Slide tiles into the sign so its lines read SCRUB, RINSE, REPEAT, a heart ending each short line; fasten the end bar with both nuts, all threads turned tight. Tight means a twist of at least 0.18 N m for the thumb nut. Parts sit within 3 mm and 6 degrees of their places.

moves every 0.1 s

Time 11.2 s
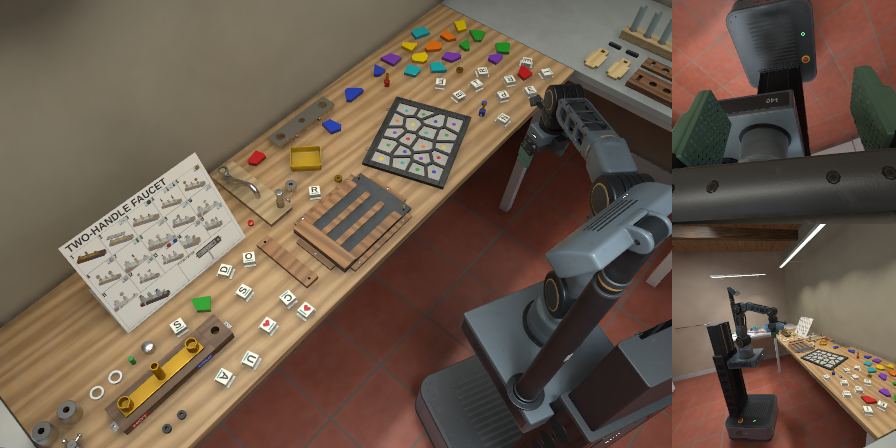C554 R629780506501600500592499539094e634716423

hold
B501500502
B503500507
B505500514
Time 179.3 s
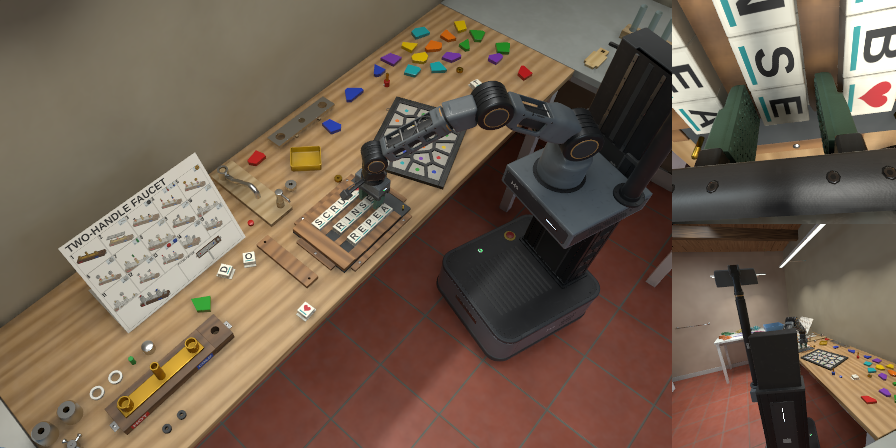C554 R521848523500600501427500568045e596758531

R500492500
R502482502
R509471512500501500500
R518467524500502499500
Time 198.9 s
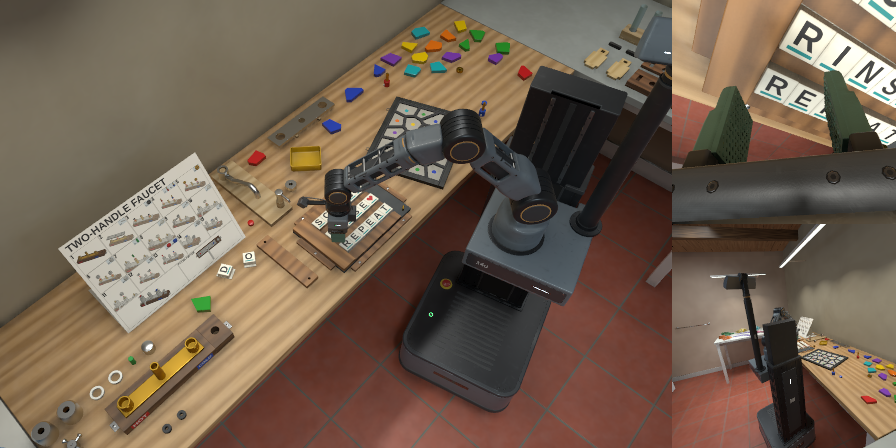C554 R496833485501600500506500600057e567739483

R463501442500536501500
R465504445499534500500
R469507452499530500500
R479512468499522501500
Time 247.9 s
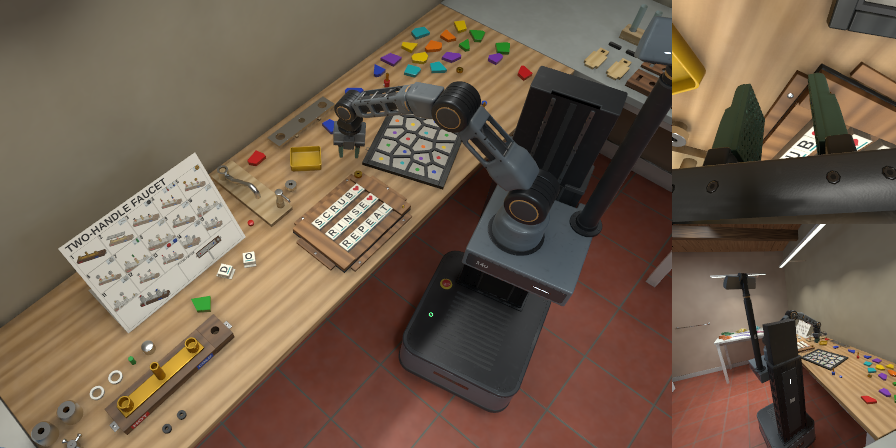C554 R505834559500600499600500501037e570746517

R493500511501460500500
R494500511501460500500
R494500511500462500500
R494500510500466500500
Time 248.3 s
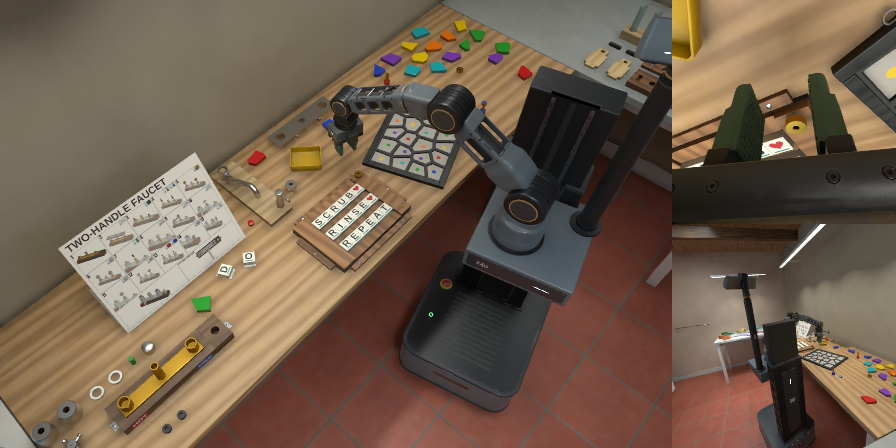C554 R502834564500600500584500555037e568751520

R496500507500476500500
R498499504500485501500
R499500502500493500500
hold
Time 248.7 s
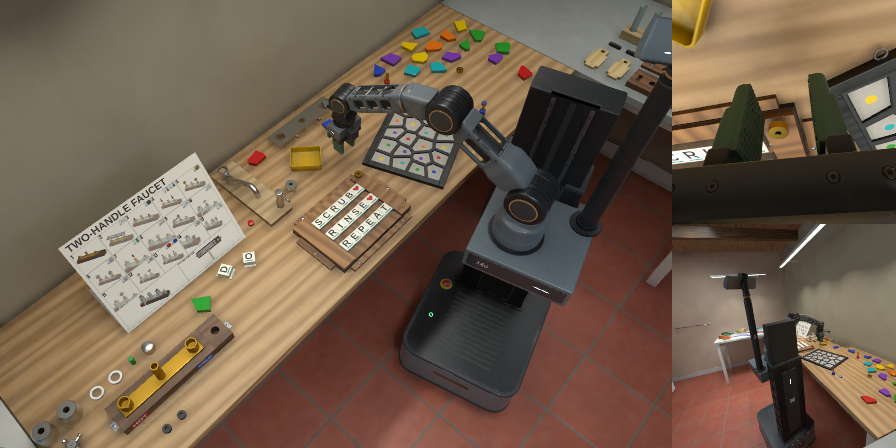C554 R501834566500600500571500570037e567753521

hold
hold
B499500499
B494500493
B485500481
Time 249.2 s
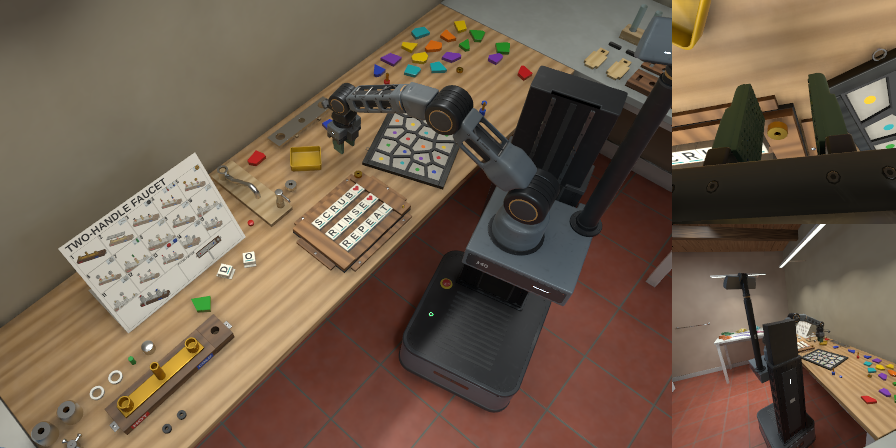C554 R502834567501600500572500570037e567753522

R501500502 B473501465
R501500503500500501500 B462502451
B453503441
R501499501 B447503434
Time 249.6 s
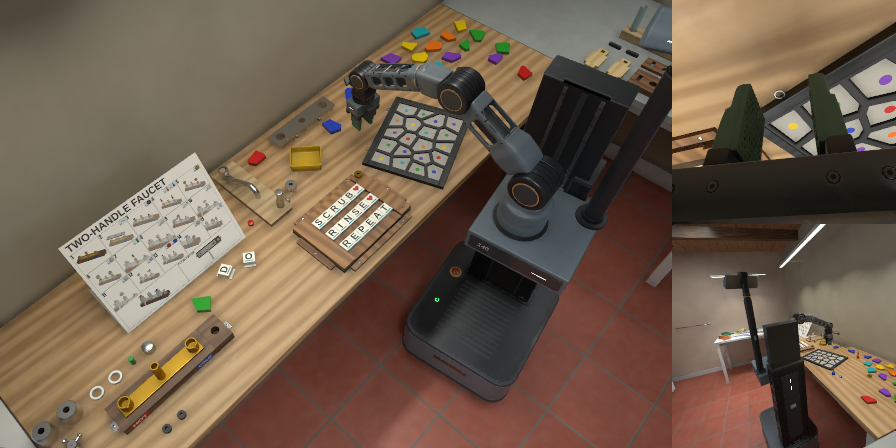C554 R520834596500600500580500560037e579753543

B442504429
R501500500 B439504424
B439504424
B440504427
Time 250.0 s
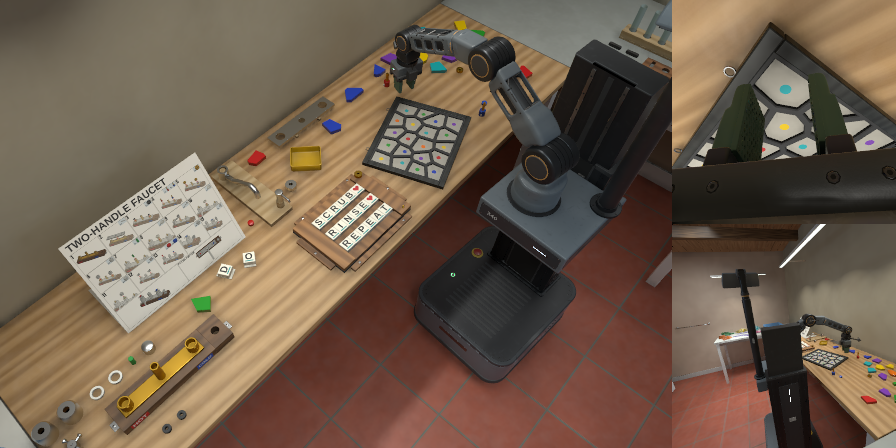C554 R553834634500600500590500543037e605753574

B444504432
B451503440
B459502450
B469502463
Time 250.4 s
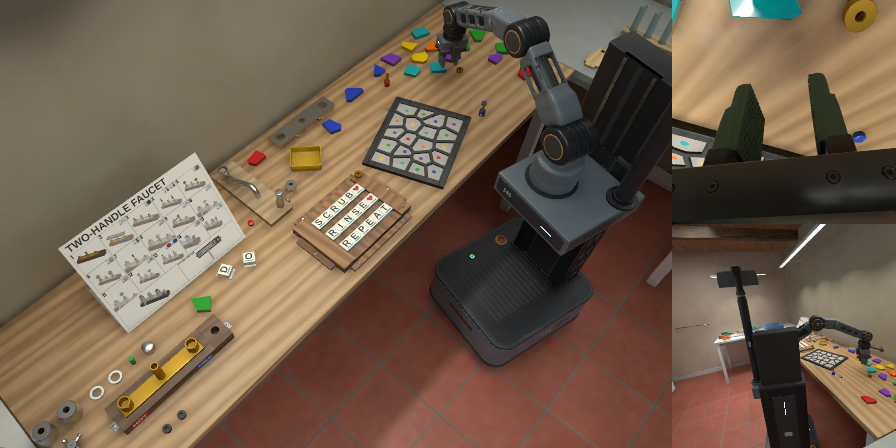C554 R594834665500600500597500525037e631753595

B479501476
R498500499 B491501490
R497500498
hold
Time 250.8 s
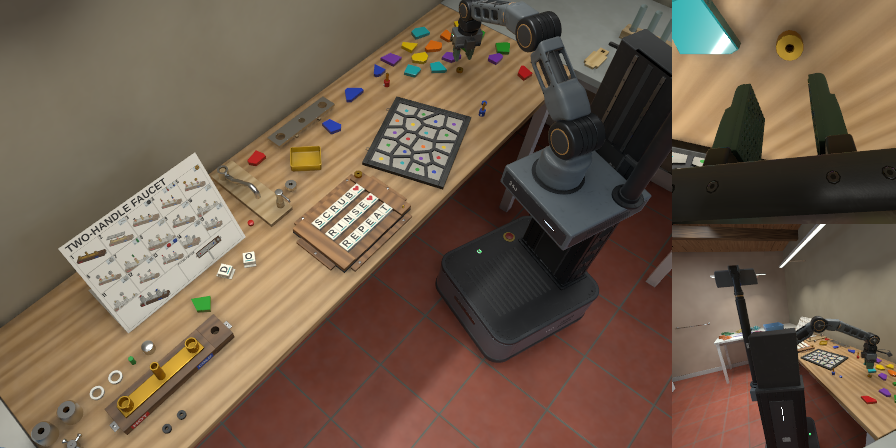C554 R607834672500600500598500519037e638753599

hold
hold
R503511506 B500500500
R506522511
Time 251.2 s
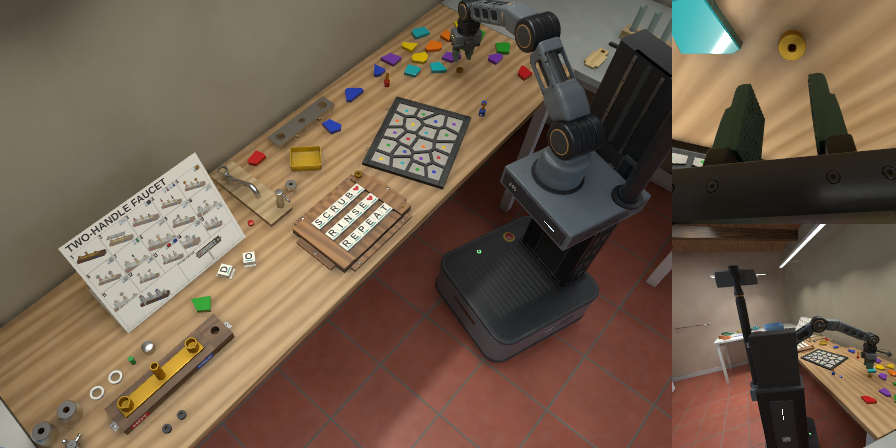C554 R607835673500600500598500519037e638754600

R506529509
R502527503
R500525499
R500523500500500500493
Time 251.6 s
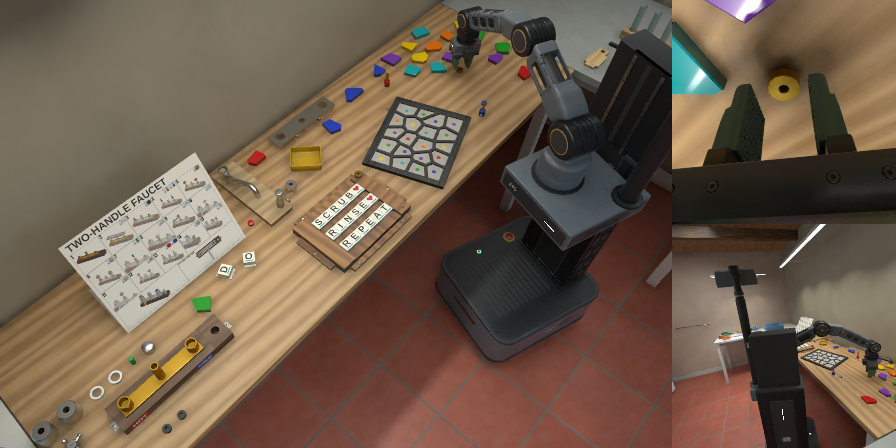C554 R609846675500600500598500519037e637761603

R500516500
R500508500
R500502500
hold
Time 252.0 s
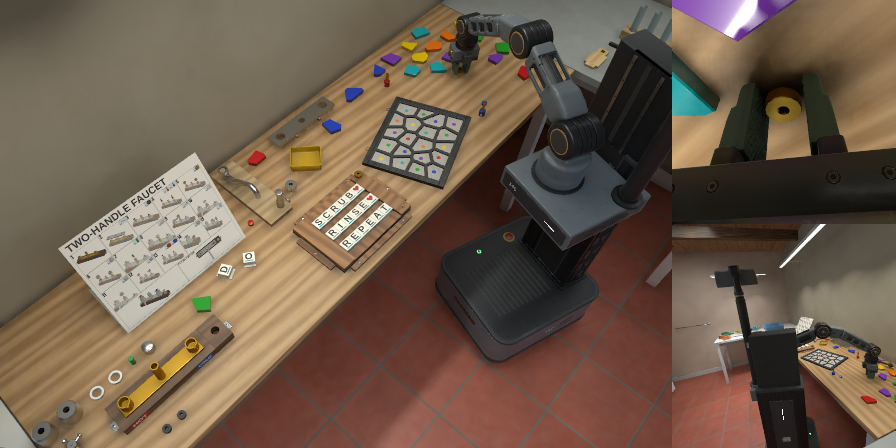C554 R609851675500600500598500519030e637763604

R500500500500500500483
hold
hold
hold
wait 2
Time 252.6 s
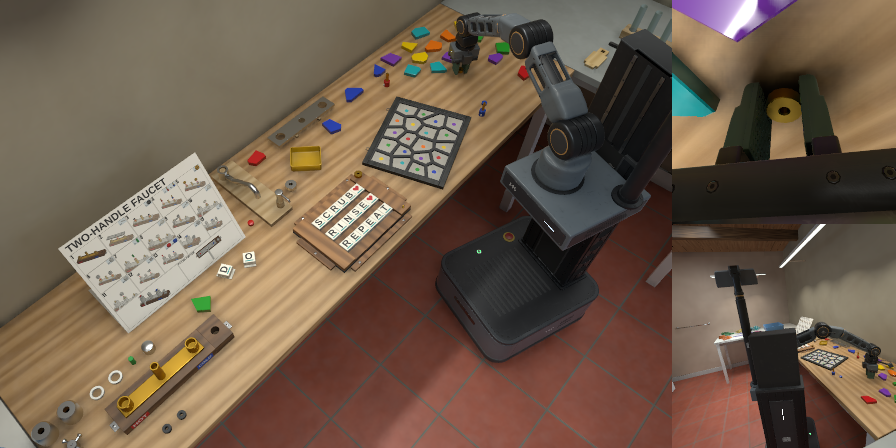C554 R609851675500600500598500519025e637763604

R500492500
R500482498500498500500
R497470491500488500500
R493463482500475500500
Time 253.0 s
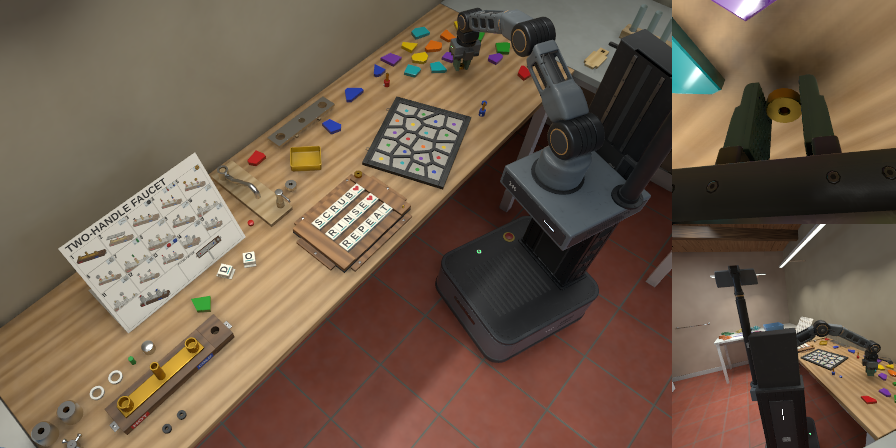C554 R609845674500600500597500526025e637758602

R488463470501466500500
R485470459500461500500
R482481451500459500500
R480490447500459500500
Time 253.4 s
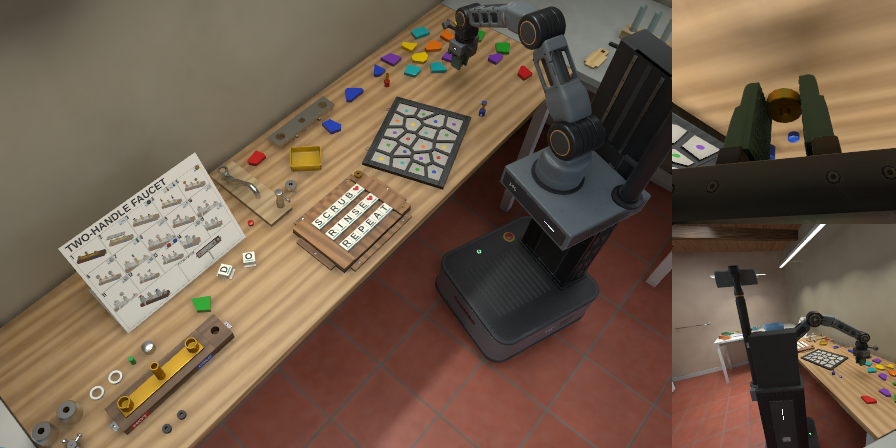C554 R603833661499600500574500567025e636743590

R480497446500460500500
R480499446500460499500
R480500446499459499500
R480500447499459500500
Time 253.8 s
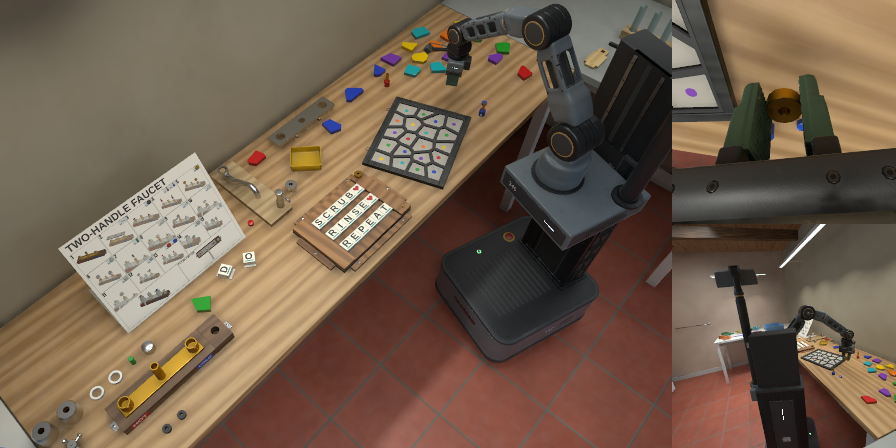C554 R594831638500600501524499597025e634733578

R480500446499459500500
R480500446500459500500
R480500446500459500500
R480500447500460500500
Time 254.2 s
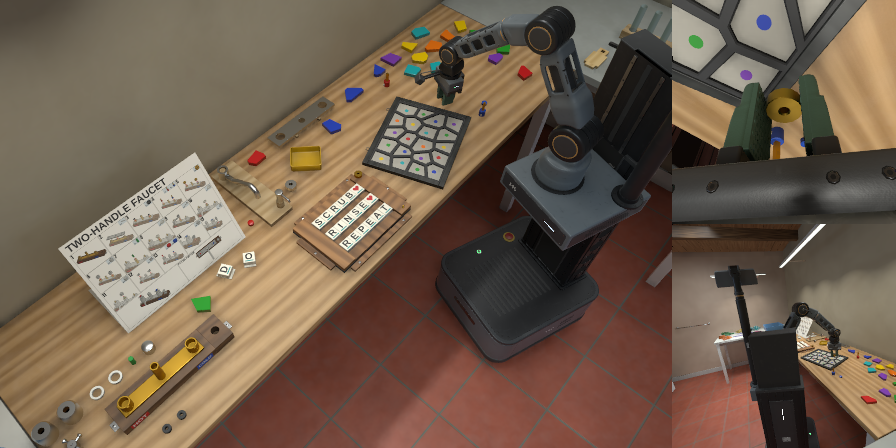C554 R585831616500600500464500593025e632728567

R480500447499460501500
R480500447499459500500
R480500447500459500500
R479500447500459500500
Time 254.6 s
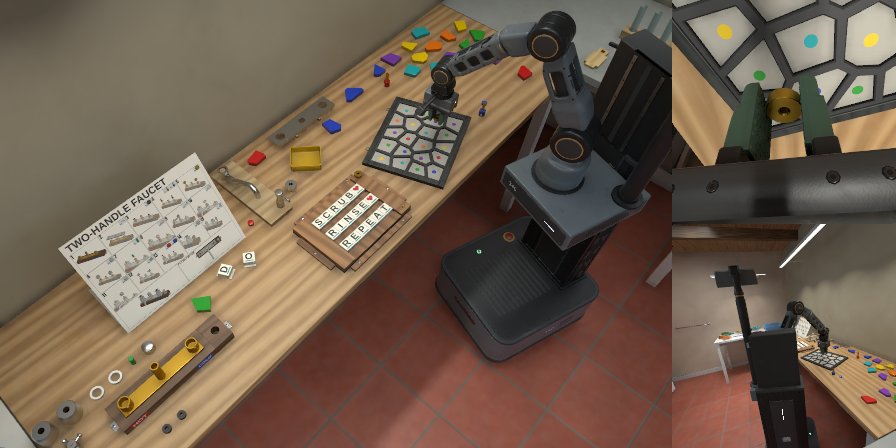C554 R575831590500600500414500550025e631726557

R479500446499459500500
R479500447499459500500
R480500447499460501500
R480500447499460501500
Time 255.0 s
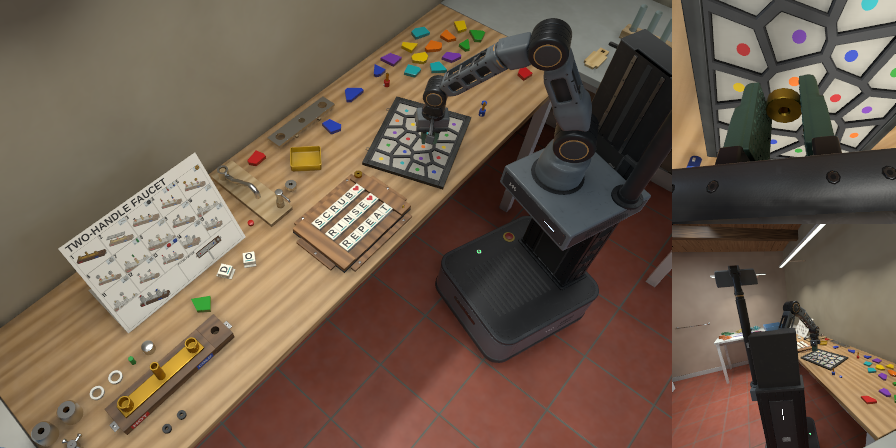C554 R567831571501600500400501500025e628725548

R479499446500459500500
R478500446500459500500
R479500447500460500500
R479500447499459500500
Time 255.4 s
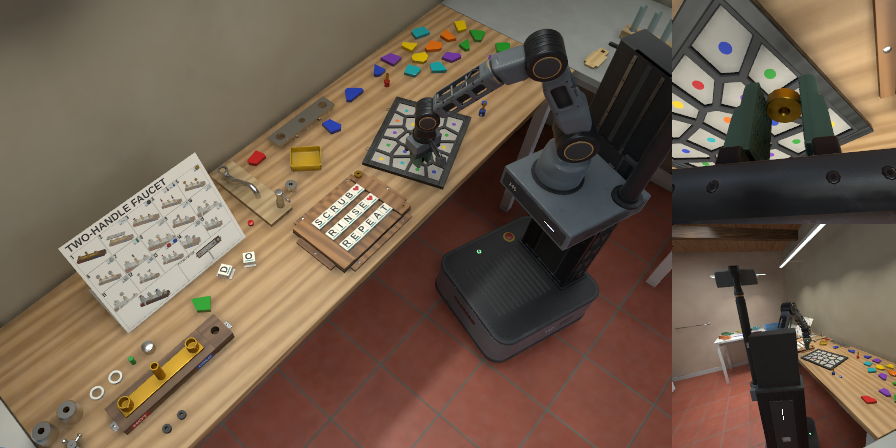C554 R557831545501600501422501437025e623727540

R479500447499459500500
R479502448499460500500
R480508452499463501500
R483514459500466501500
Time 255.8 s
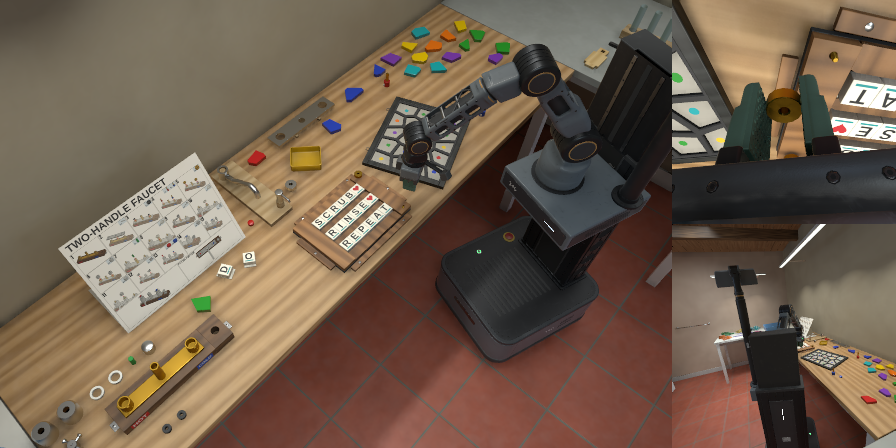C554 R549833523501600500470501405025e616732531

R489516473500475500500
R494514486499484500500
R497508495499493500500
hold
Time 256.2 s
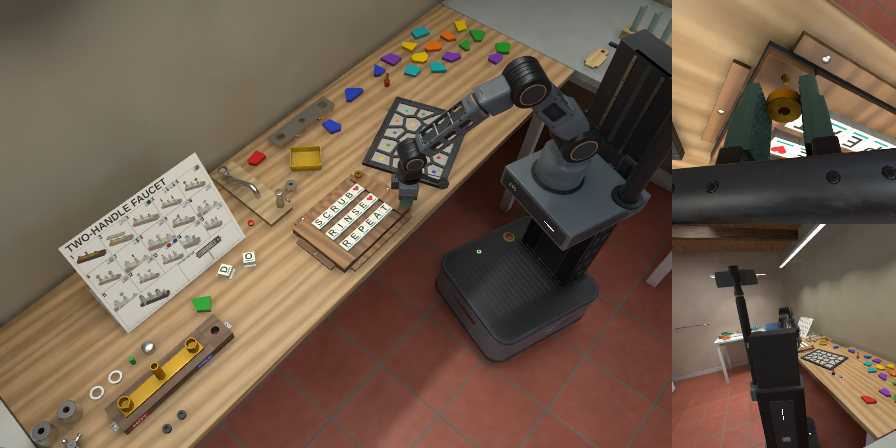C554 R546838515501600500496500400025e612736527

hold
hold
R499507500
R498514500
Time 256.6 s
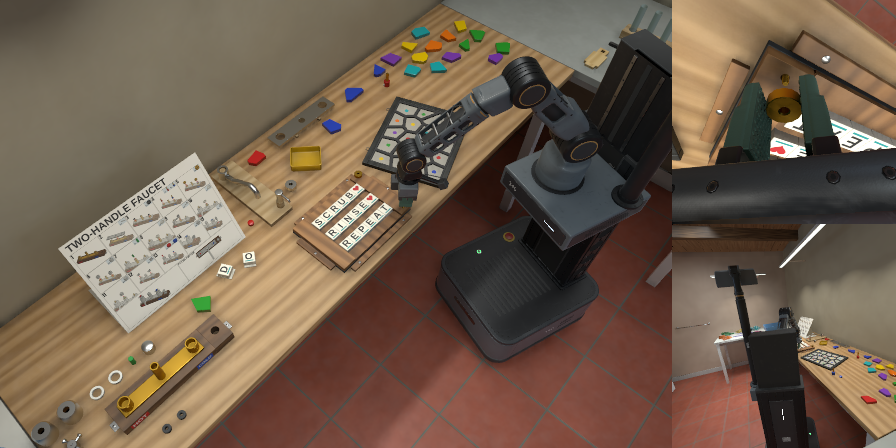C554 R545839515501600500496500400025e611737527

R498514500
R499510500
R500507500500500501500
R500506500
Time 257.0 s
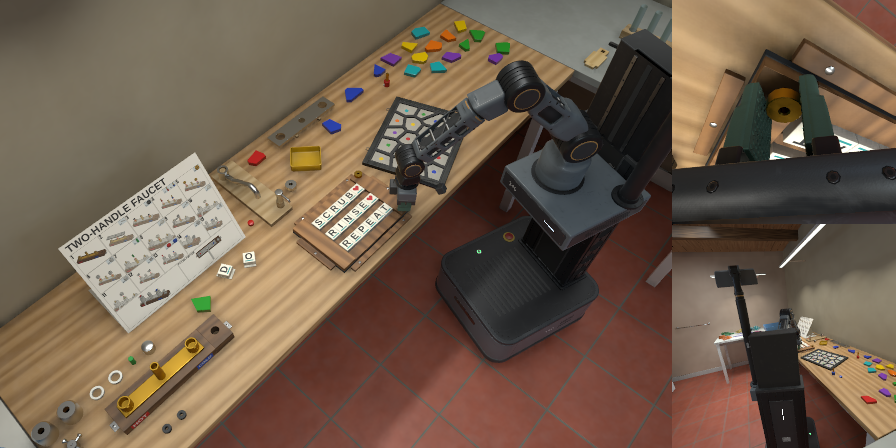C554 R545844515500600500496500400025e609739527

R500504500
hold
hold
R500502500500525500500
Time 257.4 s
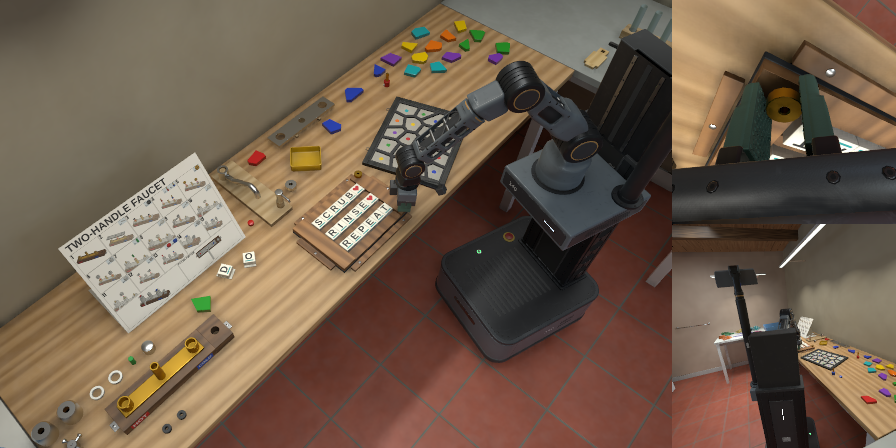C554 R545844515500600500493500400025e609739527

R500502500500550499500
R500502500500560499500
R500502500500562500500
R500502500500562500500
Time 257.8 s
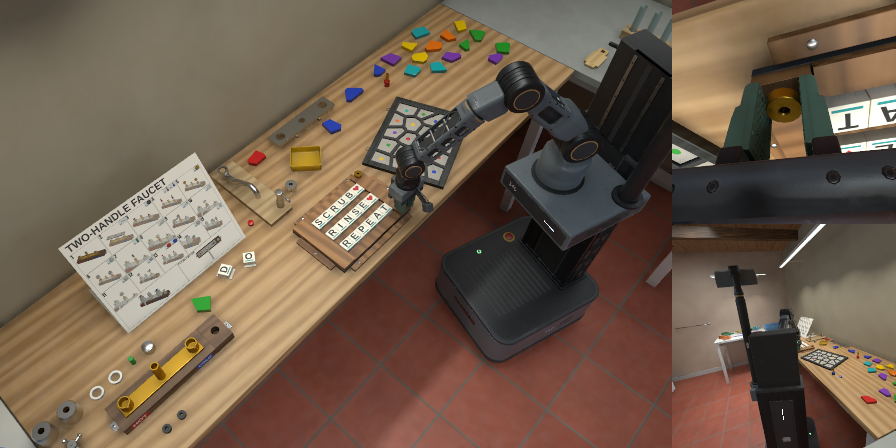C554 R545844515500600500419500441025e609739527

R500502500500562499500
R500502500499562499500
R500502500499563500500
R500501500500563499500
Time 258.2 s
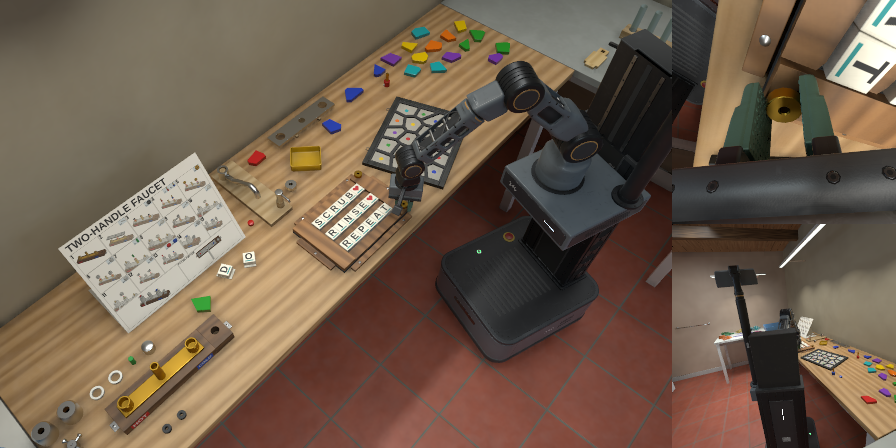C554 R545844515500600500404500526025e609739527

R500501500500562499500
R500501500500562499500
R500501500500562500500
R500501500500561500500
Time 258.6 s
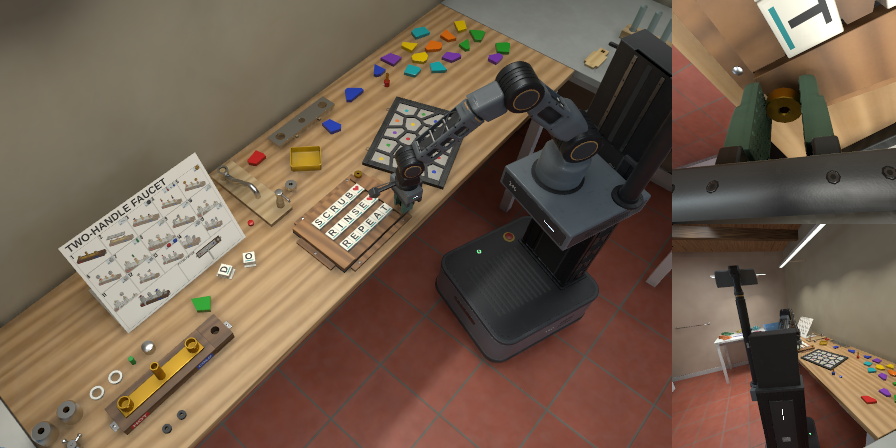C554 R544845515500600500461500592025e608739527

R501501500499561499500
R501501500499561500500
R501500500499562500500
R501500500499562499500
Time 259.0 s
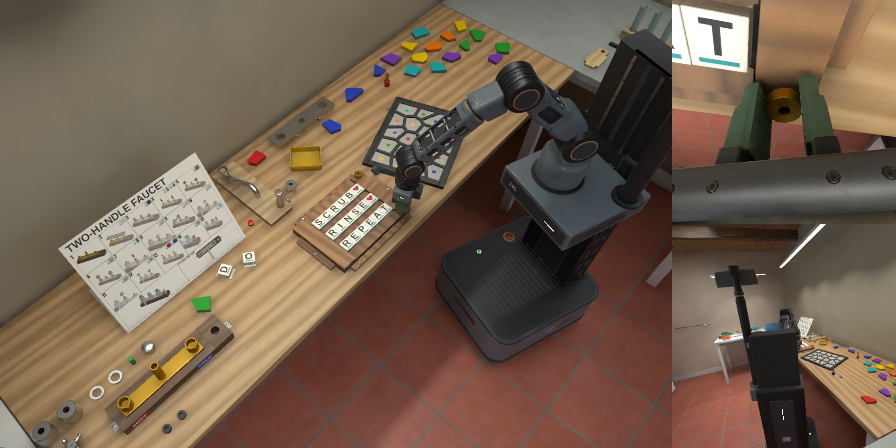C554 R544845515499600500537500593025e609739527

R501500500499562499500
R501500500500561500500
R501500500500561500500
R501500500499562500500
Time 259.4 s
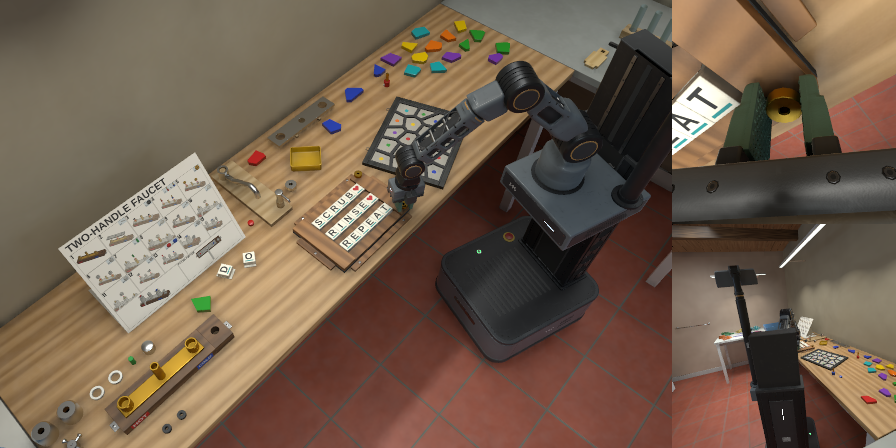C554 R545845516500600500598500518025e609739527

R501500500499561500500
R501499500499561499500
R500499500500561499500
R500499500500562500500
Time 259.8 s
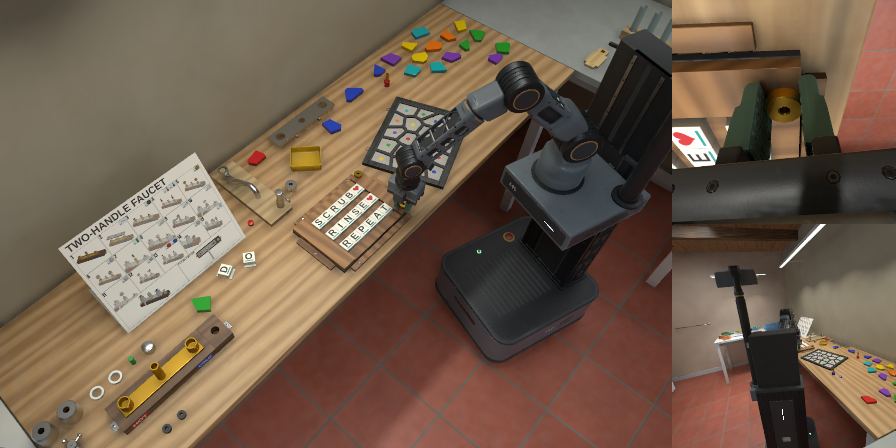C554 R545845515500600500583500444025e609739527

R500499499500558500510
R500499499500538500507
R500499500500515500500
hold
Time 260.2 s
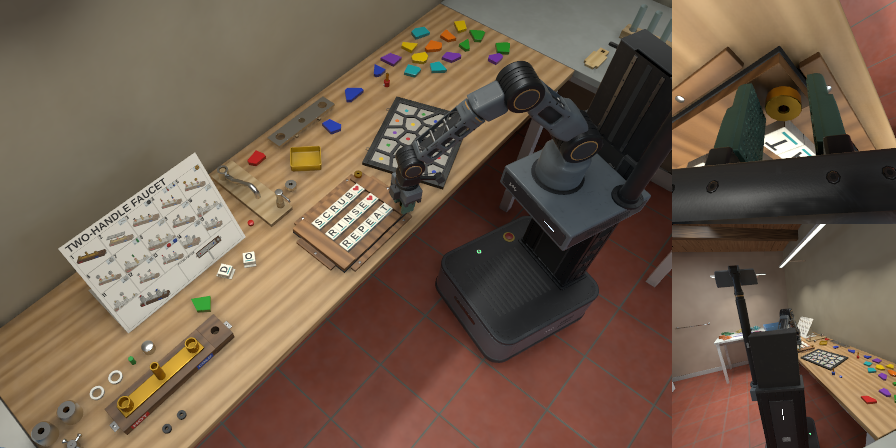C554 R545844515500600501540501408035e609739527

hold
hold
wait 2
R500500500500475500500
R500500500500451500500
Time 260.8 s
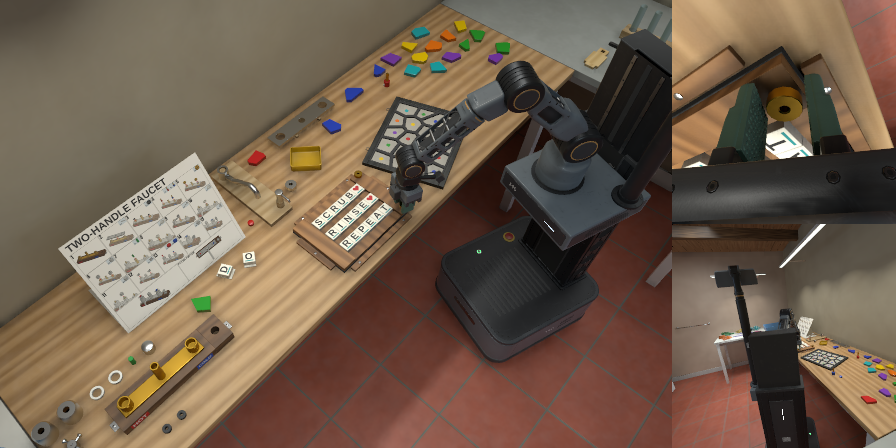C554 R545844515500600500551500414032e609739527

R500500500500440500500
R500500500500439500500
R500500500500439500500
R500500500500438501500
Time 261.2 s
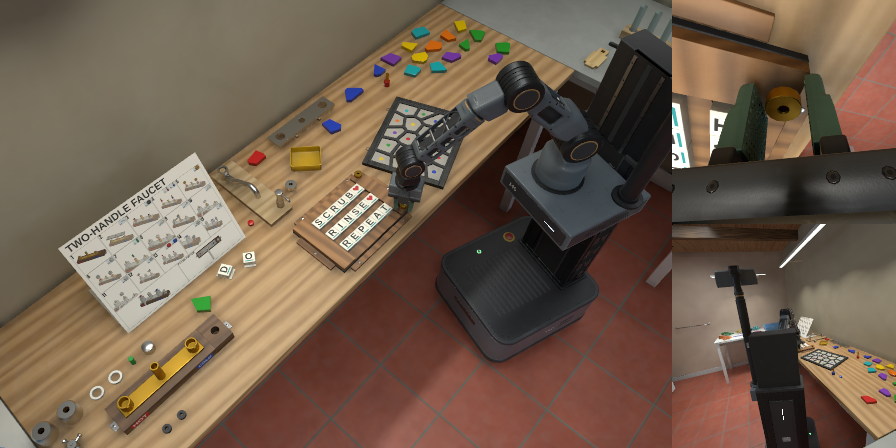C554 R545844515500600500599500485032e609739527

R500500500500438501500
R500499500500439500500
R499500500500439500500
R499500500500439500500
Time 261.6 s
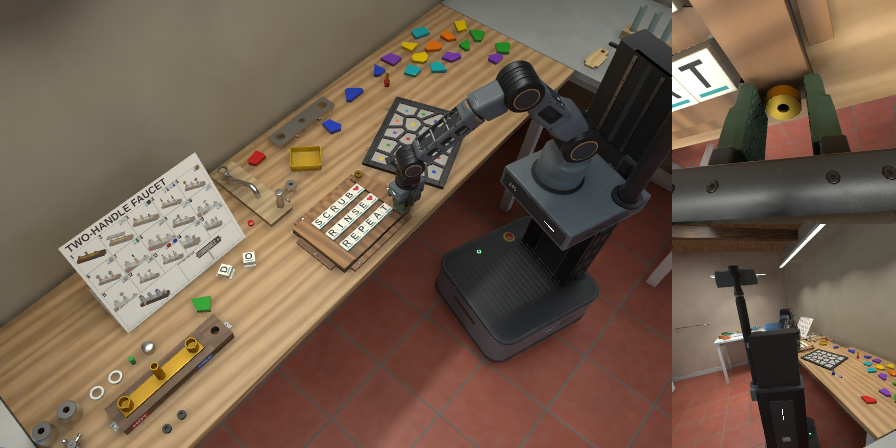C554 R545844515500600500573500568032e609739527

R500500500500439500500
R501500500500439501500
R500500500500438501500
R500500500501438500500
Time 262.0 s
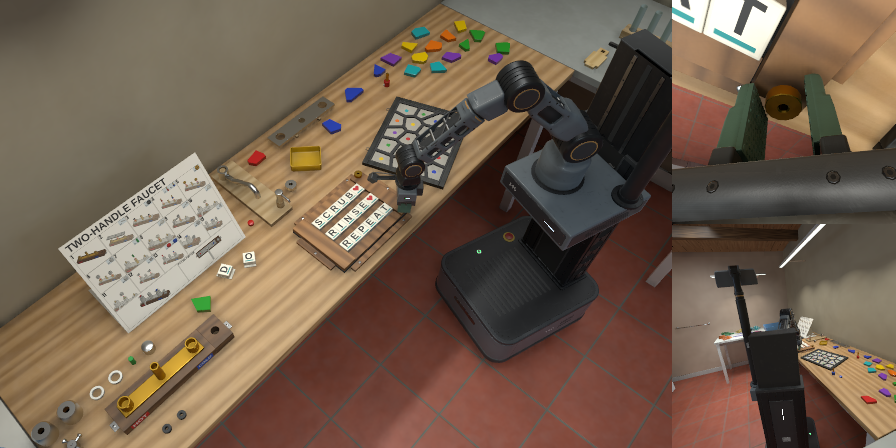C554 R545844515500600499504501600032e609739527

R500500500501438500500
R500500500500439500500
R500500500500439501500
R500500500500438501500
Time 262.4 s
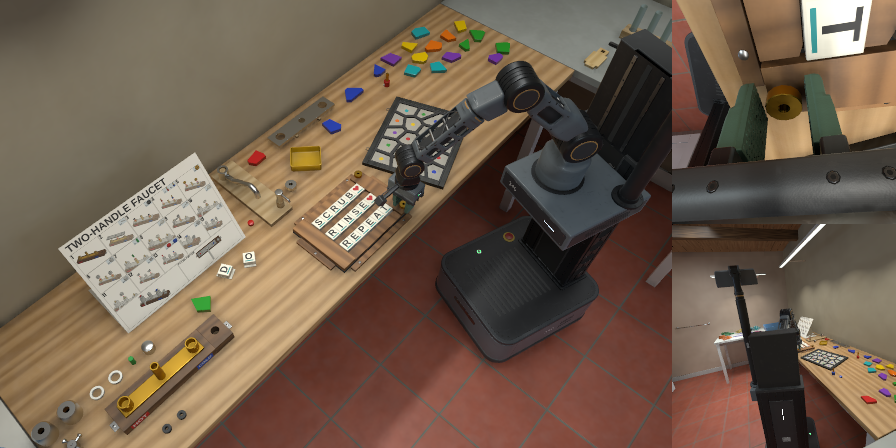C554 R545844515500600500417500556032e609739527

R500500500500439500500
R500500500500439500500
R500500500500438500500
R500500500500438501500
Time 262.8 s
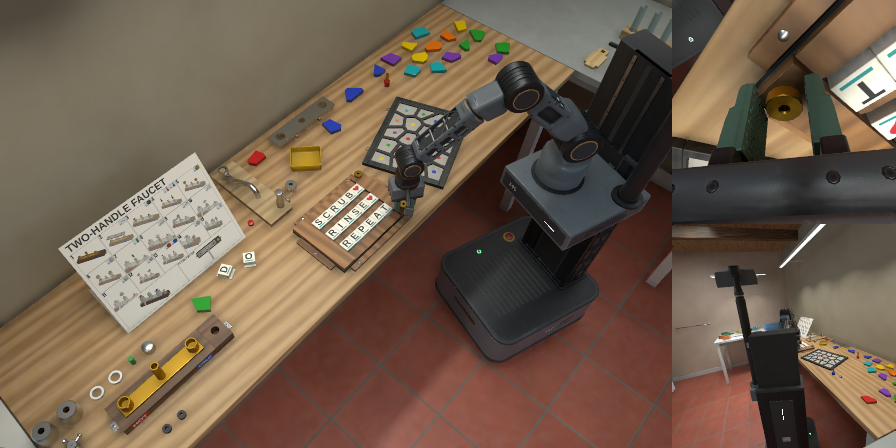C554 R545844515501600500404501471032e609739527

R500500500500438501500
R500500500500443501481
R500500500501463500500
R500500500500485500500
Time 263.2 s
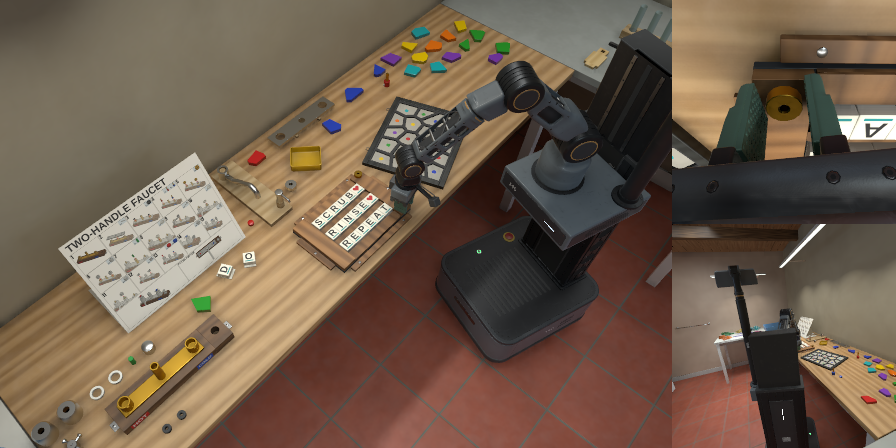C554 R545844515500600500448500414032e609739527

R500500500500496500500
hold
hold
hold
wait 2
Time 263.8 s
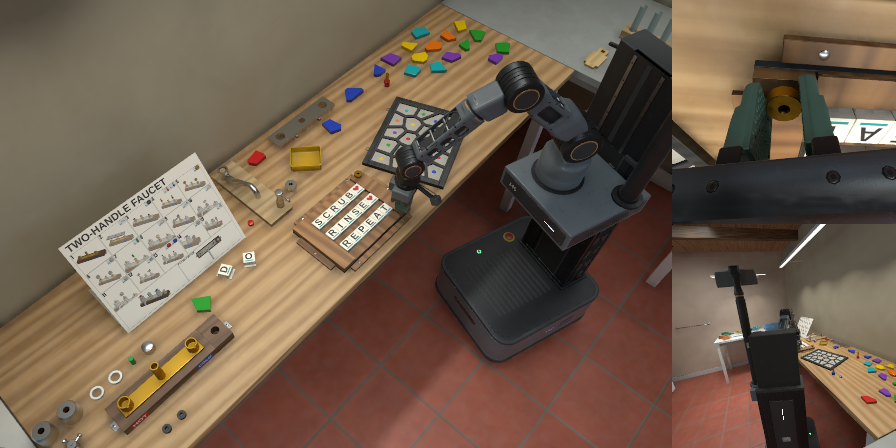C554 R545844515500600500454500411025e609739527

R500499500500525500500
R500499500500550500500
R500499500500561500500
R500499500500562499500
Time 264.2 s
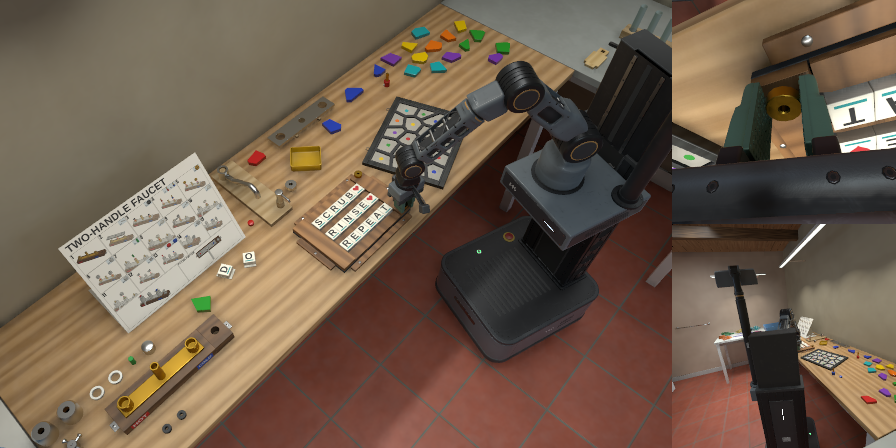C554 R545844515500600500420500441025e609739527

R500499500500562499500
R500499500500561500500
R500499500500561500500
R500499500499562500500
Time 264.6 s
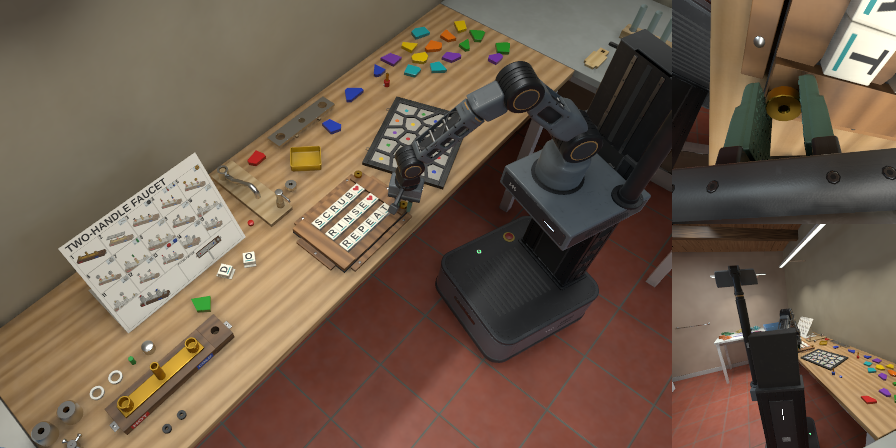C554 R545844515500600500403500526025e609739527

R500499500499561500500
R500499500499562499500
R500499500500561499500
R500499500500562499500
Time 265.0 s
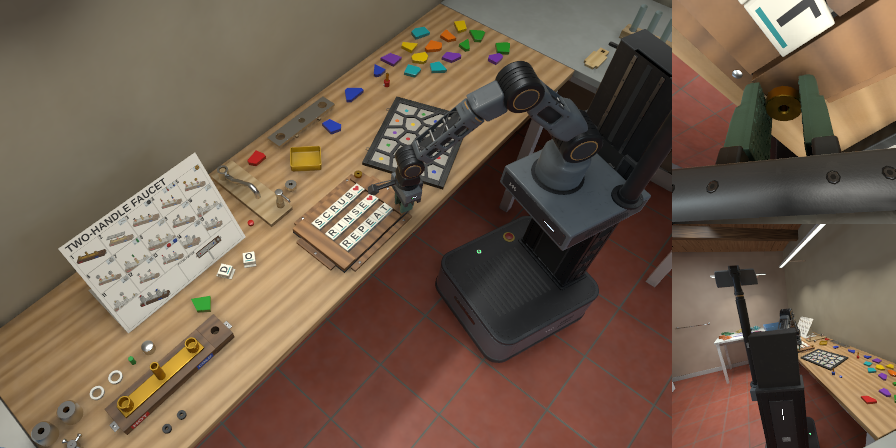C554 R545844515500600500471500596025e609739527

R500499500500561500500
R500499500500561500500
R500499500499562500500
R500499500499562500500
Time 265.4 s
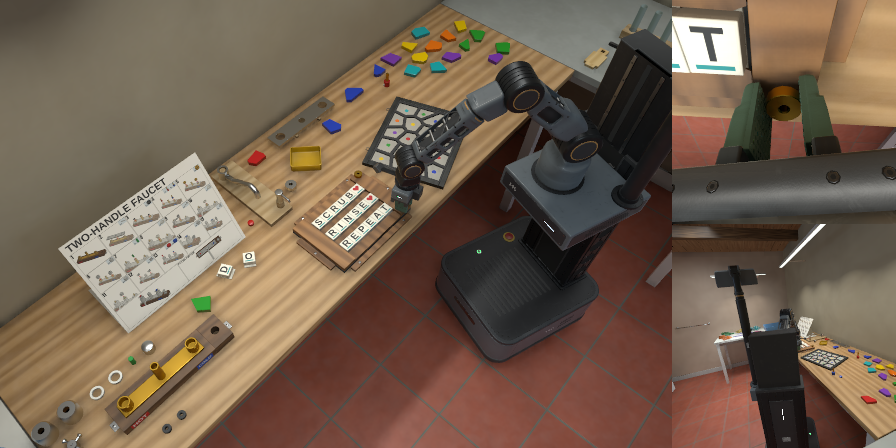C554 R545845515500600500557500582025e609739527

R500499500500561500500
R500499500500561500500
R500499500500562500500
R500499500500561500500
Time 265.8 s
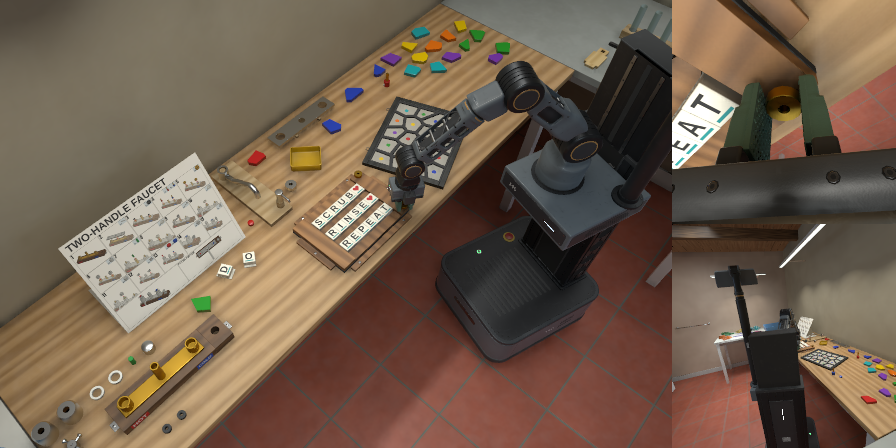C554 R545845515500600500600500507025e609739527

R500499500499561500500
R500499500499561500500
R500499500500561499500
R500499500500558499510
